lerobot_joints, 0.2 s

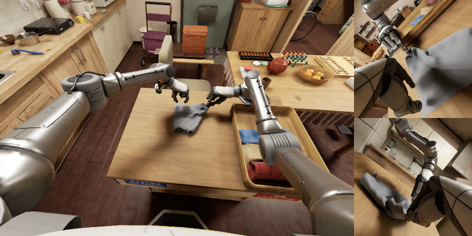R joints 44 18 -1 58 86 -88 -77, 717 -131 58, 2 52 -85, 4 85 52, 0, tips 16 38 136, 19 49 133, 7 48 68, -12 46 60. L joints 70 28 -73 63 104 -48 -56, 749 22 39, 14 -2 -99, -1 100 -2, 19, tips 14 -26 134, 16 -75 136, 7 -46 80, -11 -44 71. Torso joints 744. Base. Camera 134 5 637, 63 4 -78, 7 -100 0
{"right_j1.pos": 44.3, "right_j2.pos": 18.2, "right_j3.pos": -0.9, "right_j4.pos": 58.3, "right_j5.pos": 86.4, "right_j6.pos": -88.2, "right_j7.pos": -76.5, "right_grip.pos": 0, "right_thumb_x.pos": 16.4, "right_thumb_y.pos": 38.2, "right_thumb_z.pos": 135.5, "right_index_x.pos": 19.2, "right_index_y.pos": 48.7, "right_index_z.pos": 133.5, "right_middle_x.pos": 6.9, "right_middle_y.pos": 48.4, "right_middle_z.pos": 68.0, "right_ring_x.pos": -11.6, "right_ring_y.pos": 46.2, "right_ring_z.pos": 60.4, "left_j1.pos": 69.6, "left_j2.pos": 28.1, "left_j3.pos": -72.6, "left_j4.pos": 63.4, "left_j5.pos": 103.7, "left_j6.pos": -47.7, "left_j7.pos": -56.4, "left_grip.pos": 18, "left_thumb_x.pos": 14.5, "left_thumb_y.pos": -25.8, "left_thumb_z.pos": 134.2, "left_index_x.pos": 16.2, "left_index_y.pos": -75.4, "left_index_z.pos": 135.6, "left_middle_x.pos": 7.1, "left_middle_y.pos": -46.5, "left_middle_z.pos": 79.8, "left_ring_x.pos": -10.7, "left_ring_y.pos": -43.8, "left_ring_z.pos": 71.1, "t1.pos": 744.5, "forward.pos": 0.0, "left.pos": 0.0, "turn_left.pos": 0.0}

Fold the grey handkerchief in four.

{"right_j1.pos": 44.3, "right_j2.pos": 18.2, "right_j3.pos": -0.9, "right_j4.pos": 58.2, "right_j5.pos": 86.4, "right_j6.pos": -88.2, "right_j7.pos": -76.5, "right_grip.pos": 0, "right_thumb_x.pos": 22.4, "right_thumb_y.pos": 81.2, "right_thumb_z.pos": 114.5, "right_index_x.pos": 25.9, "right_index_y.pos": 16.1, "right_index_z.pos": 111.9, "right_middle_x.pos": 6.9, "right_middle_y.pos": 48.4, "right_middle_z.pos": 68.0, "right_ring_x.pos": -11.6, "right_ring_y.pos": 46.2, "right_ring_z.pos": 60.4, "left_j1.pos": 69.0, "left_j2.pos": 27.4, "left_j3.pos": -72.4, "left_j4.pos": 62.5, "left_j5.pos": 103.4, "left_j6.pos": -47.5, "left_j7.pos": -57.1, "left_grip.pos": 18, "left_thumb_x.pos": 14.6, "left_thumb_y.pos": -25.8, "left_thumb_z.pos": 134.2, "left_index_x.pos": 16.1, "left_index_y.pos": -75.4, "left_index_z.pos": 135.7, "left_middle_x.pos": 7.0, "left_middle_y.pos": -46.7, "left_middle_z.pos": 79.7, "left_ring_x.pos": -10.7, "left_ring_y.pos": -43.6, "left_ring_z.pos": 70.9, "t1.pos": 744.5, "forward.pos": 0.0, "left.pos": -0.1, "turn_left.pos": 0.0}
